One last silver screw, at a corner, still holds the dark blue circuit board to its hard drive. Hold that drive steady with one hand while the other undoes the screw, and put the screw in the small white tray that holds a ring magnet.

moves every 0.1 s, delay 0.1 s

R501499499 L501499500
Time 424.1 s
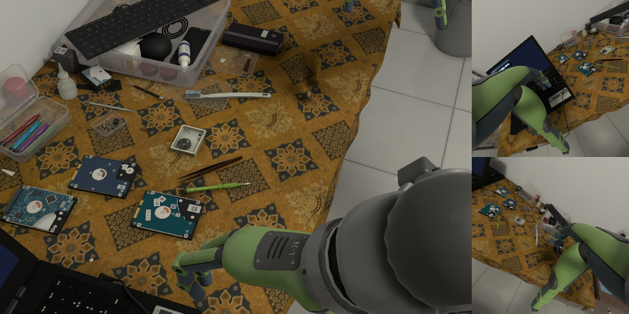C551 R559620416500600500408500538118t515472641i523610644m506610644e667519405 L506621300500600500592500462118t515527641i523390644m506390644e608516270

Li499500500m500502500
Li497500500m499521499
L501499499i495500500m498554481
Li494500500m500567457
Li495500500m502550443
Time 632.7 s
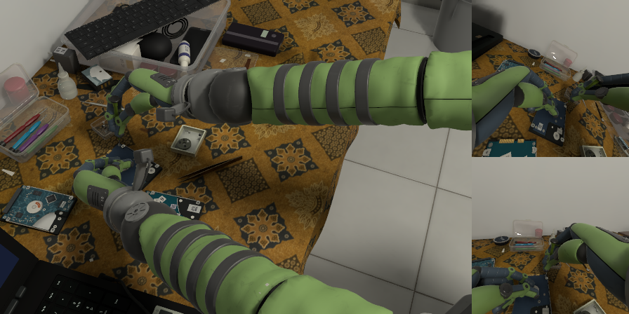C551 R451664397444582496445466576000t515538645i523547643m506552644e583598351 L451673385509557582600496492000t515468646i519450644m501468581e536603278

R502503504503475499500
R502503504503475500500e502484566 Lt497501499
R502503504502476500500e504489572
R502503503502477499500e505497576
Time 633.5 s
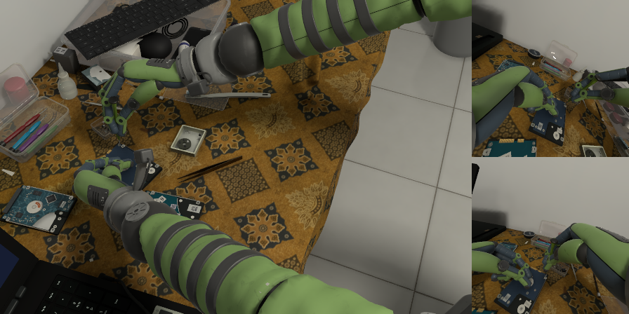C551 R451664397451584476416463541000t515538645i523548643m506553644e586588389 L451673385509557582600496491000t515467646i519450644m501468581e536603277

R502502501500492500500
R501502502500493500500 Li499500500
R501502502501492500500
R501501502501488500500
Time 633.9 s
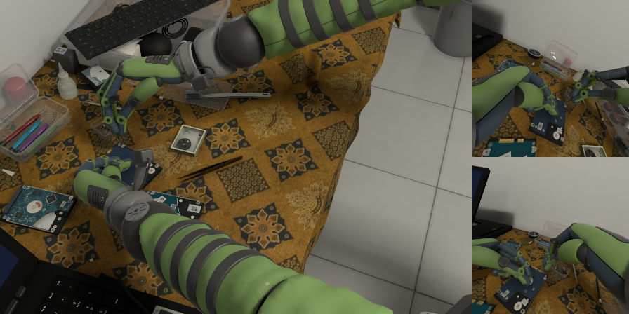C551 R451664398453584471413462532000t515538645i523548643m506552644e588591400 L451673385509557582600496491000t515467646i520449644m501467581e536603277

R501501502502483499500 Lt496503500
R501501502503478499500
R501501503503476499500 Li501500500
R502502502503480499500
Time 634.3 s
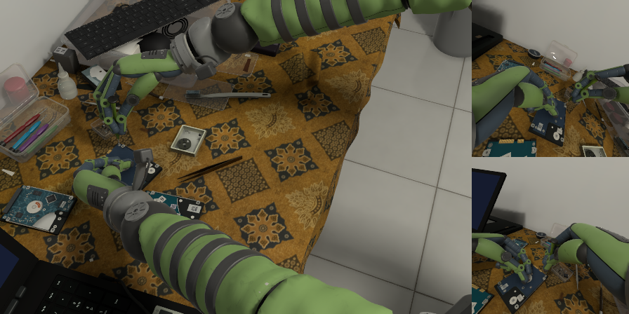C551 R451664398460585465409462514000t515538645i523548643m506552644e586596398 L451673385509557582600496492000t515468646i520449644m501467581e536603277

hold
hold
hold
Lt497501499
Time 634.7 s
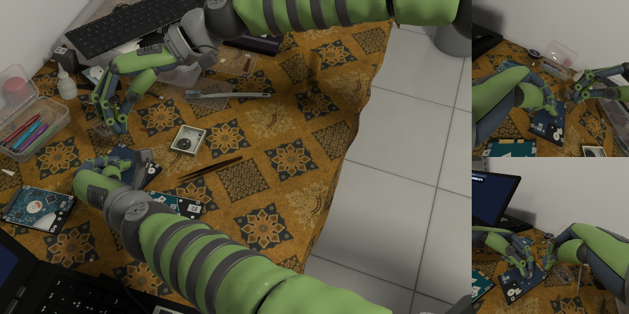C551 R451664398465586462407462500000t515538645i523548643m506553644e583604399 L451673385509557582600496492000t515469646i521449644m501467581e536603277

hold
R502501499 Li499500500
R502497499
R503493499
R503491500 Lt497502500
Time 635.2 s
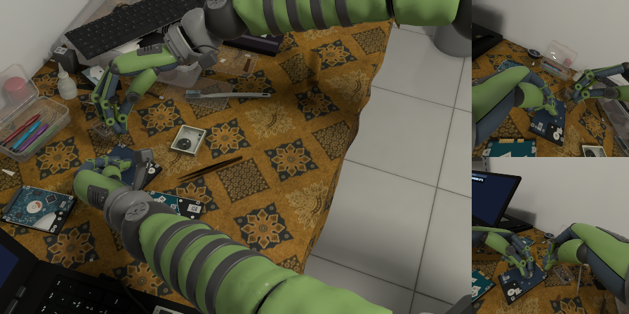C551 R451664398465586462407462500000t515538645i523548643m506552644e583604399 L451673385509557582600496491000t515468646i520449644m501467581e536603277

R502491500
hold
hold
hold
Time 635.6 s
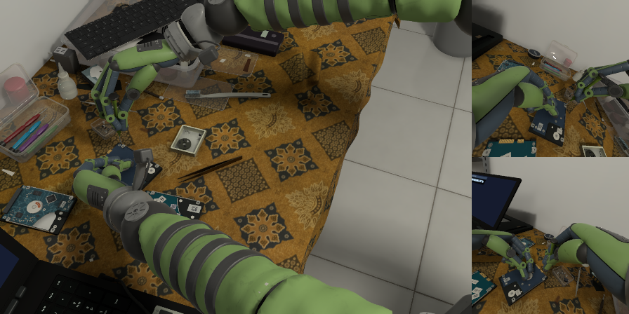C551 R452662398465586462407463500000t515538645i523547643m506552644e584602398 L451673385509557582600496492000t515468646i520449644m501467581e536603277

Li500501500
hold
Lm499500500
R502498499
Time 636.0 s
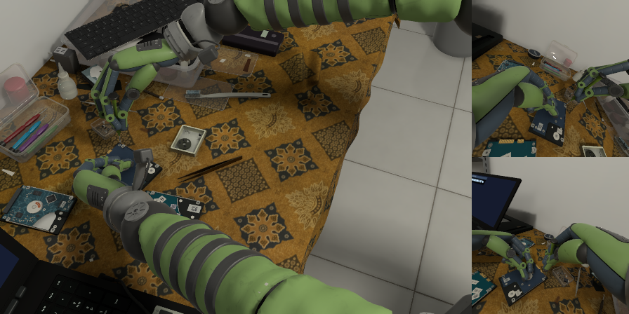C551 R452661398466586462407463500000t515538645i523547643m506552644e584602398 L451673385509557582600496492000t515468646i520449644m501467581e536603277

hold
Li501500500
hold
Rt501517498m499485492 Lt498501500
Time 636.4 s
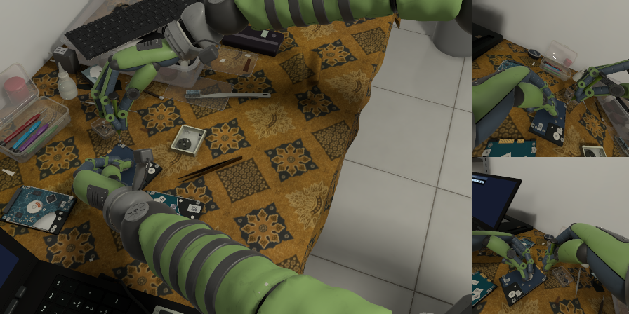C551 R452661398465586462407463500000t515538645i523547643m506552644e584602398 L451673385509557582600496492000t515468646i521450644m500467580e536603277

hold
hold
L502501500t497500500i499500500
hold
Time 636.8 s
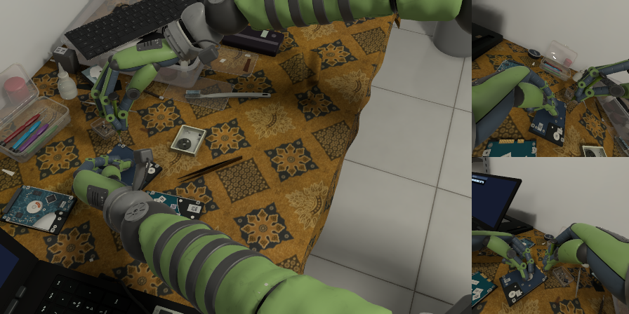C551 R452661398465586462407463500000t515538645i523547643m505552644e584602398 L451673385509557582600496492000t515469646i521450644m500467581e536603277

L502502500
R502497500 Lt498500499
R502494500
R503490500499502500500
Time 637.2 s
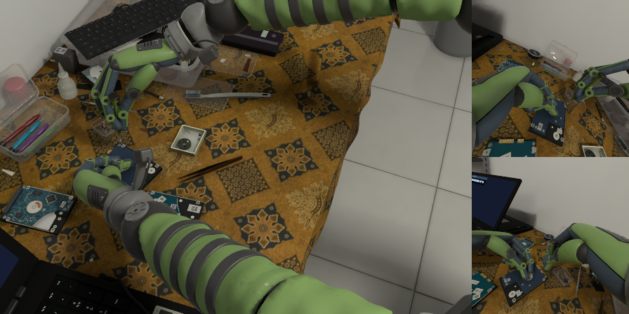C551 R452661398465586462407463500000t515537645i523547643m505552644e584602398 L451673385509557582600496491000t515468646i521450644m500467581e536603277

R507488499499505499500
R513488499499510498500
R520490498499516498500
R526494497499520497500e524448504
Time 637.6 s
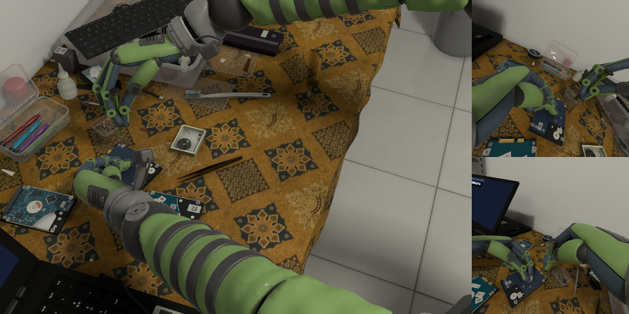C551 R453658398464586463407463505000t515537645i523547643m505552644e586595398 L451673385509557582600496491000t515467646i521450644m500467581e536603277

R530497497498522497500e527454514 Lt497502500i501500500
R531504497498521494500e526470529
R527503497499518495500
R521499497500515497500
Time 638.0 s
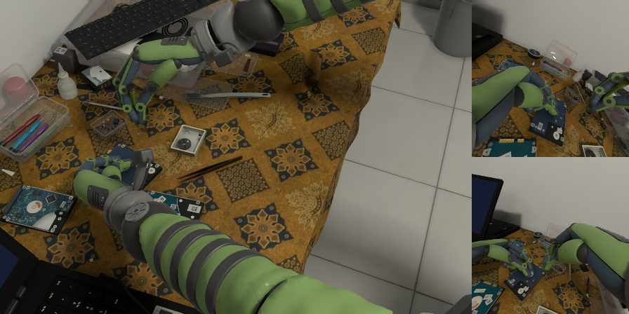C551 R461657398459586470410467527000t515537645i523547643m505552644e594580402 L451673385509557582600496491000t515468646i522450644m500467581e536603277

R519494497500514499500 Li499500500
R521494496499516498500
R525495496498519498500
R526498496498520497500
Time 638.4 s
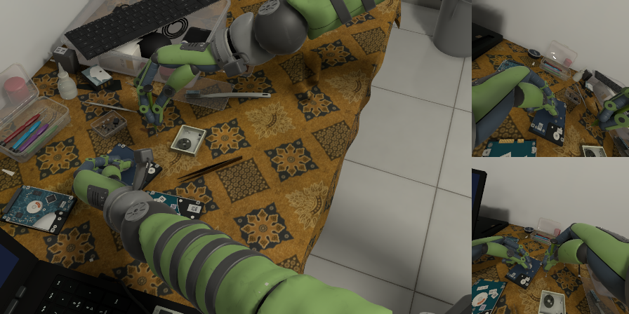C551 R468657398457587477415470543000t515537645i523547643m505552644e601578413 L451673385509557582600496492000t515468646i521450644m500467581e536603277

R525502497499519497500
R518507497499514498500
R512511498500509498500
R506511500
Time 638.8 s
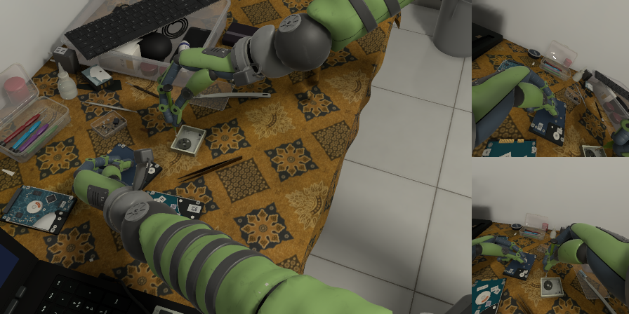C551 R475658397456588484425473561000t515537645i523547643m505552644e603573413 L451673385509557582600496492000t515468646i521450644m500467581e536603277

R503510500
hold
hold
hold
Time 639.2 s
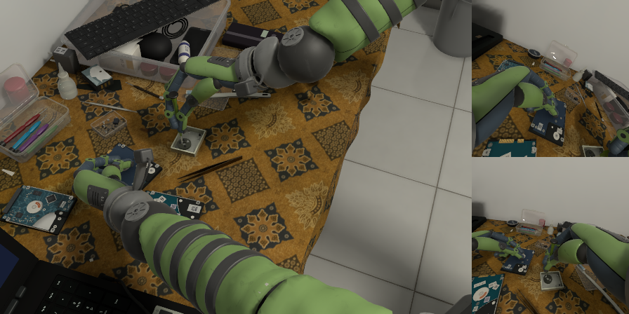C551 R477661397456589486427474563000t515537645i523547643m505552644e602574412 L451673385509557582600496492000t515468646i521450644m500467581e536603277

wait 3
R500500500
R499501500
R499503500
R500503500t500518498i498492497
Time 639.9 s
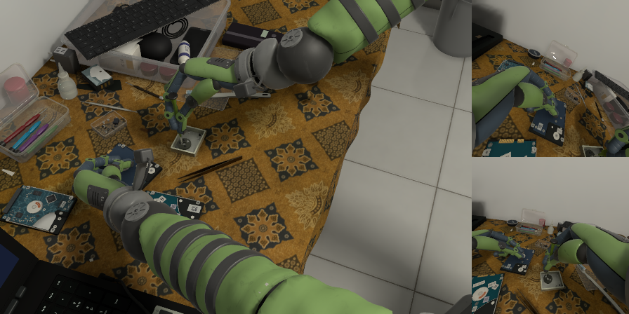C551 R476662397456589486427474563000t515537645i523547643m505552644e602575412 L451673385509557582600496492000t515468646i521450644m500467581e536603277

R500503500
R501502500
hold
hold
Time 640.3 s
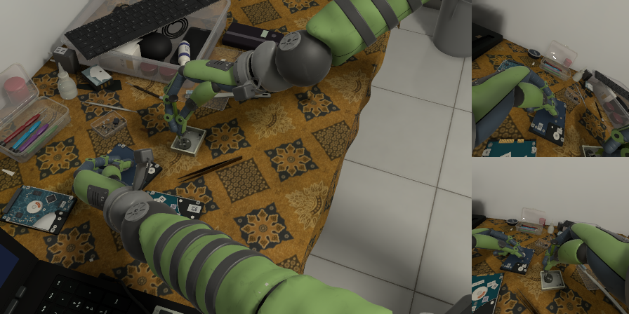C551 R476663397456589486427474563000t514537646i523546644m505552644e602575413 L451673385509557582600496492000t515468646i521450644m500467581e536603277

hold
hold
hold
hold
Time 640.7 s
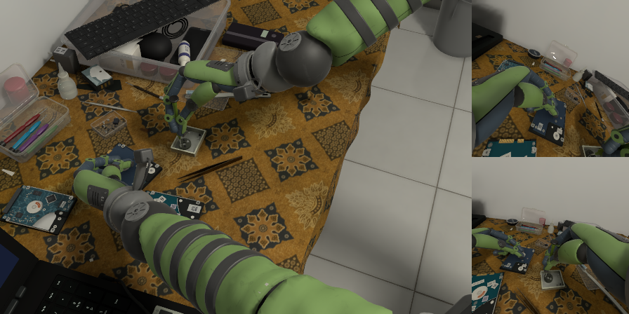C551 R476663397456589486427474563000t514537646i523546644m505552644e602576413 L451673385509557582600496492000t515468646i521450644m500467581e536603277

hold
hold
hold
hold
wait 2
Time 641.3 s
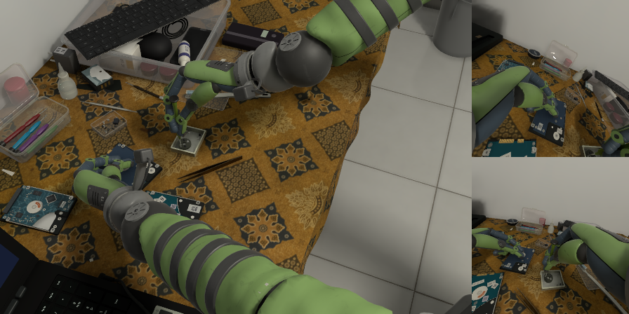C551 R476663397456589486427474563000t514537646i523546644m505552644e602576413 L451673385509557582600496492000t515468646i521450644m500467581e536603277

hold
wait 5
Lt498500500
hold
hold
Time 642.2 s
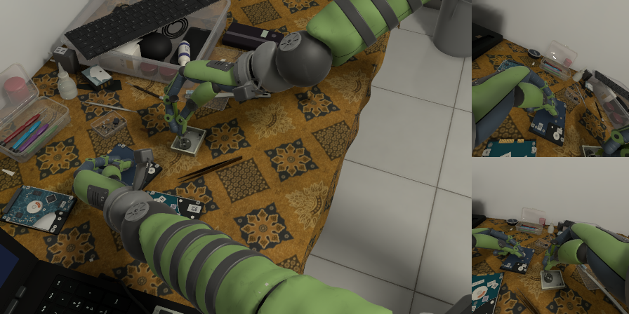C551 R476663397456589486427474563000t514537646i523546643m505552644e602576413 L451673385509557582600496492000t515468646i521450644m500467581e536603277

R501497500
R501495500
R501492500
R501489499
R501488500
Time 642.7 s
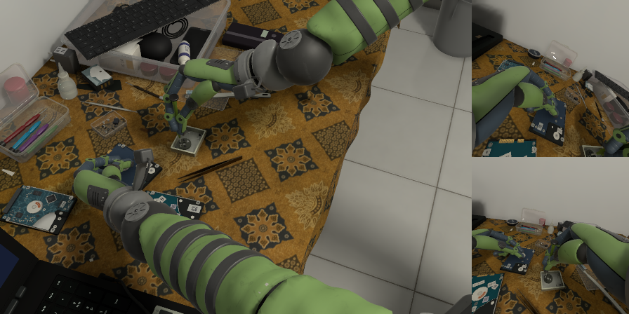C551 R476662397456589486427474563000t514537646i523546643m505552644e602575412 L451673385509557582600496491000t515468646i521450644m500467581e536603277

R501487500
hold
R500494500
hold
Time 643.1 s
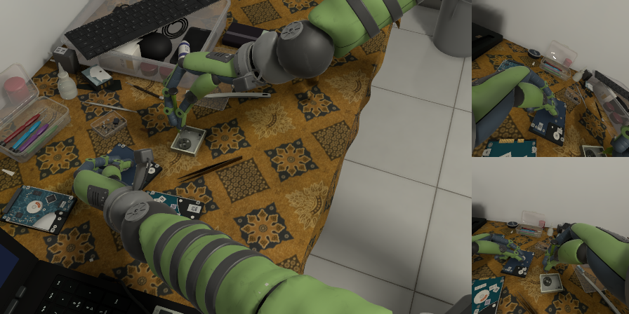C551 R476658397456589486427474563000t514537646i523546643m505552644e603573412 L451673385509557582600496491000t515468646i521450644m500467581e536603277

hold
Rt502518497 Lt497500499
hold
R501498500 L501500499
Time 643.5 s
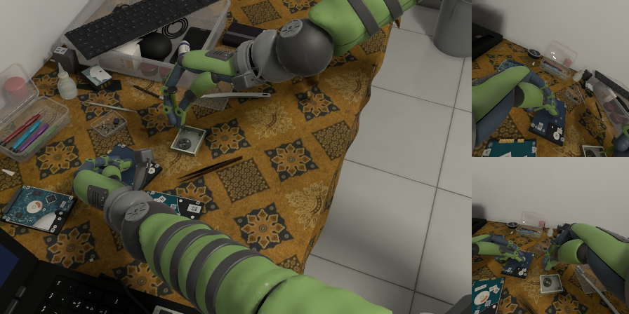C551 R476658397456589486427474563000t514537646i523546643m505552644e603573412 L451673385509557582600496491000t515468646i521450644m500467581e536603277

R501495500 L500497498
R501491500 L499490496
R501486499 L498482493
R502485498500501500500 L499474488t499502500
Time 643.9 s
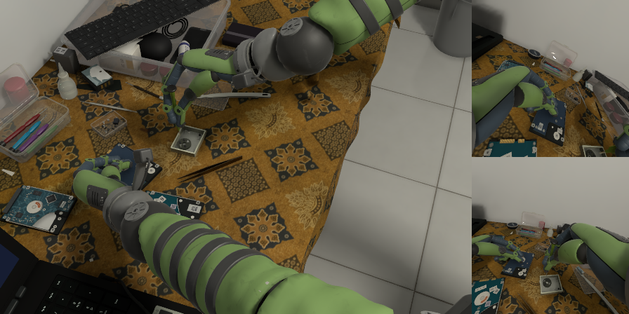C551 R476657397456589486427474563000t514537646i523546643m505552644e603573412 L451673385509557581600496491000t514466646i521450644m500467581e536602277

R504488497500502498500 L499470482t501502500
R507493493501506494500 L501466472
R512497488502510489500 L503465461t501501500m499500501
R517500481503515484500 L504463451
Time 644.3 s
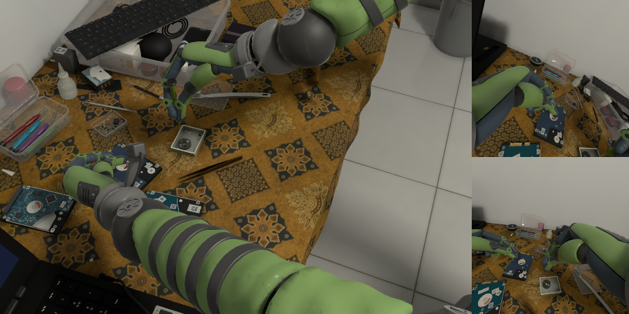C551 R477653396458590487428476565000t514537646i523546643m505552644e604570410 L450664380509557581600497492000t515467646i521450644m500467581e538595275

R521502477504518481500 L506462445
R524504475504520479500 L506462442i501500500
R525504474504520478500 L507462441
R525504474504520477500 L507463442500500500500
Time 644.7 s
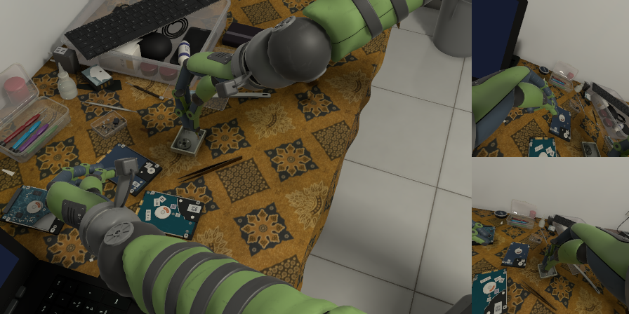C551 R483654390474597497438486577000t514537646i523546643m505552644e601570401 L451652363509557582600497492000t515468646i521450644m499468581e542583262

R525504474504520477500 L507464444e522468472
R524505476504520477500 L506468452
R522506478504519479500 L504475463
R518509483503515483500 L504483477i499500500
